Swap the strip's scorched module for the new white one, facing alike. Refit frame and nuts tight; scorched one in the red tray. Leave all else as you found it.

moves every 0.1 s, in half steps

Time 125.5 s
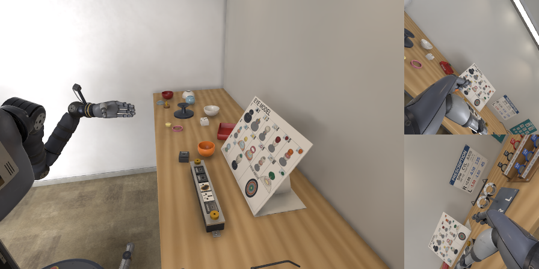C529 R472608318538490592591524465096t515488623i521606624m504606625r487607622l472604602e365654290 L412590464567497426426502433096t515512623i521394624m504394625r487393622l472396602e317650449

hold
R500496500 L500496500
R500488500e500488500 L500488500e500488500
R500476500e498474500 L500476500e500474498
R500464500e498462500 L500466500e499464496
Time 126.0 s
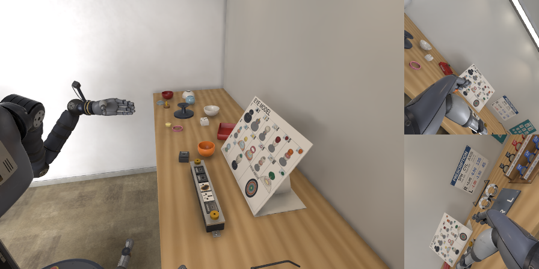C529 R472605318538490592591524465096t515488623i521606624m504606625r487607622l472604602e365652290 L412586464567497426426502433096t515512623i521394624m504394625r487393622l472396602e317648449

R500456500e500458500 L500456500e500458502
R500448500e504456499 L500448500e500454510
R500450500e504456499 L500448500e500456510
R500456500e502458500 L498456500e500458502
R498458500e500460500 L498458500e500460498
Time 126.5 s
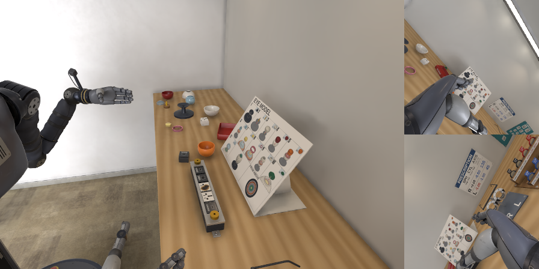C529 R472592318538490592591524465096t515488623i521606624m504606625r487607622l472604602e366640289 L412573464567498426426502433096t515512623i521394624m504394625r487393622l472396602e317636451

R498458500e500460500 L500458500e500460500
R500460500e498460500 L500460500e500460498
R500460500e500458500 L500462500e500460498
R500460500e500460500 L500460500e500460500
R500462500e500460500 L500460500e500460498
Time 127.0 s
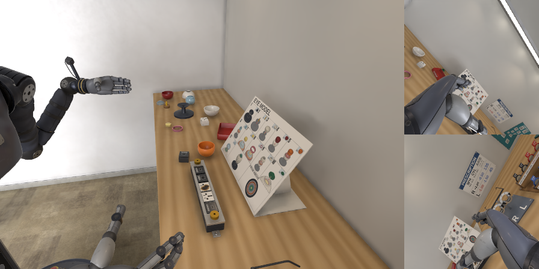C529 R472580318538490592591524465096t515488623i521606624m504606625r487607622l472604602e366629289 L412562464567497426426502433096t515512623i521394624m504394625r487393622l472396602e317625451

R500458500e500458500 L500458500e500458500
R500458500e500458500 L500460500e500458498
R500458500e500458500 L500460500e500458498
R500460500e500458500 L500458500e500458500
R500460500e500458500 L500458500e500458500
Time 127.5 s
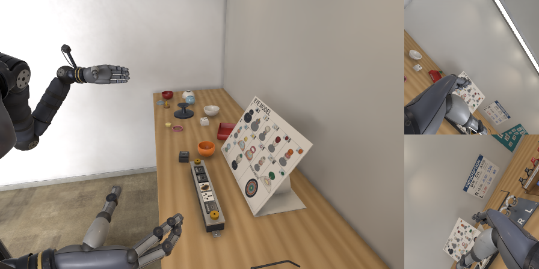C529 R472569318538490592591524465096t515488623i521606624m504606625r487607622l472604602e366618289 L412551464567497426426502433096t515512623i521394624m504394625r487393622l472396602e317613450

R500460500e498460502 L500460500e498460498
R500466500e495460503 L500468500e498462490
R500478500e493468503 L500478500e498470486
hold
hold
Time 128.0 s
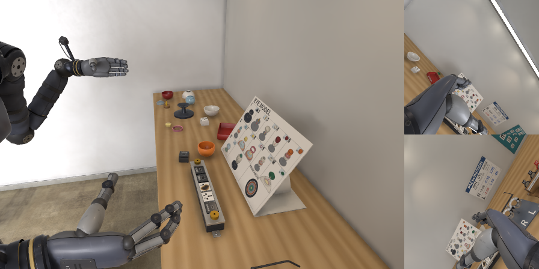C529 R472563318538490592591524465096t515488623i521606624m504606625r487607622l472604602e365609290 L412545464567497426426502433096t515512623i521394624m504394625r487393622l472396602e317605448

hold
hold
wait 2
Lr500501500
Li501500500m501500500r500518501l500505503
Li502500500r501547490l503533506
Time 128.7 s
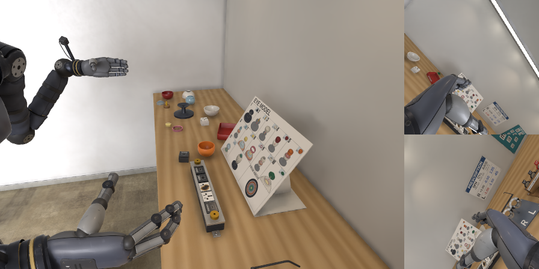C529 R472563318538490592591524465096t515488623i521606624m504606625r487607622l472604602e365609290 L412545464567497426426502433096t515512623i521394624m504394625r487398622l472397603e317605449

Li502500500m502500500r502562461l507560489
Lr502544450l507557460
Lr502518457l502529455
hold
Ll500499489
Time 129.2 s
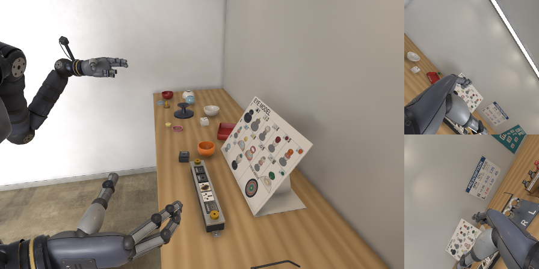C529 R472563318538490592591524465096t515488623i521606624m504606625r487607622l472604602e365609290 L412545464567497426426502433096t515512623i523394624m506394625r490460568l478461564e317605449

Lr500500498l501500495
Rr500499500
Ri501500500m501500500r500482501l500495503
Ri502500500r501452490l503467506
Ri502500500m502500500r502438461l507440489
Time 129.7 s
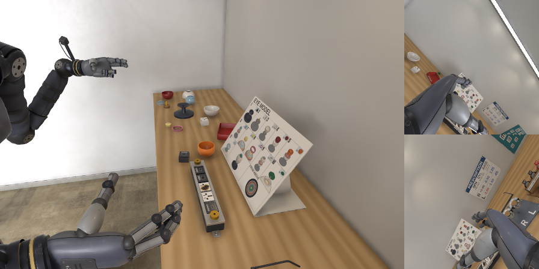C529 R472563318538490592591524465096t515488623i522605624m505606625r488584622l473594607e365609290 L412545464567497426426502433096t515512623i523394624m506394625r490460566l479461559e317605449

Rr502456449l507443460
Rl502471455
Rr501498481l500495470
Rl501501489
Rr500500495l501500496
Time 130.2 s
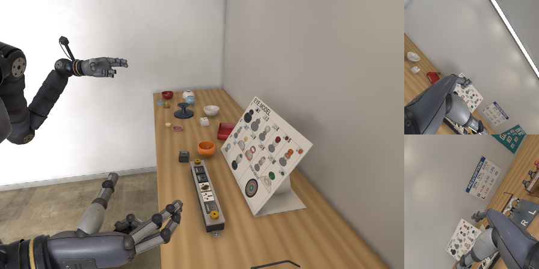C529 R472563318538490592591524465096t515488623i523606624m506606625r490540569l478539562e365609290 L412545464567497426426502433096t515512623i523394624m506394625r490460566l479461559e317605449

Rl501500498 B501500505
B502500515
B504500528
L500500502 B506500540
R501500504 B508500550
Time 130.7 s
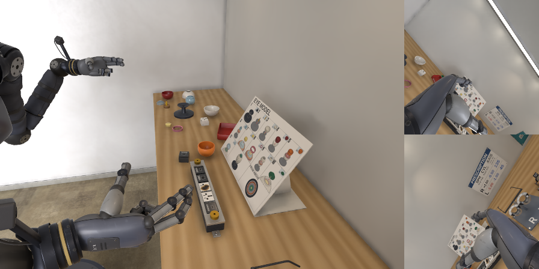C529 R477563329531490594593524472096t515488623i523606624m506606625r490540566l479539560e372609293 L406545470573497431431502427096t515512623i523394624m506394625r490460566l479461559e313605448

L500500502 B510500559
B511501566
B512501572
L498500502 B512501576
R500498502 B512501578
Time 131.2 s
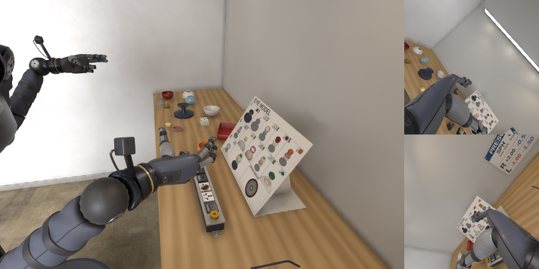C529 R488563368507490599597524496096t515488623i523606624m506606625r490540566l479539560e396609307 L384545486588497452452502412096t515512623i523394624m506394625r490460566l479461559e299605442

B512501578
B512501576
B512501573
B511501568
B510501560
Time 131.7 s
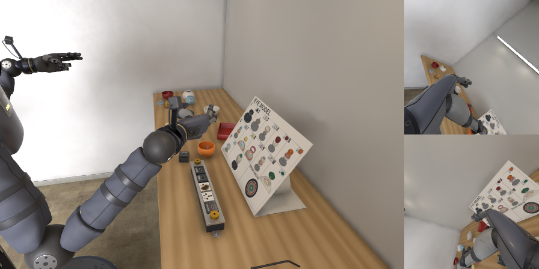C529 R488563413479490597594524523096t515488623i523606624m506606625r490540566l479539560e417609329 L356545498598497478478502402096t515512623i523394624m506394625r490460566l479461559e286605431

L500500498 B509501551
B507500541
R501500496 B505500531
L502498498 B503500520
R501500496
